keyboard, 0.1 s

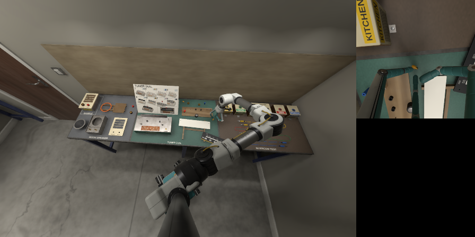R 351 1026 545, -3 100 -1, -62 -2 -78, 19, tips 0 -15 200, 14 8 146, -14 8 200. Base. Head -35 62. Camera 1080, 0 89 46, 100 1 0

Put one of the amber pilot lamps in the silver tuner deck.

> r4 w1 k1 q10 j2
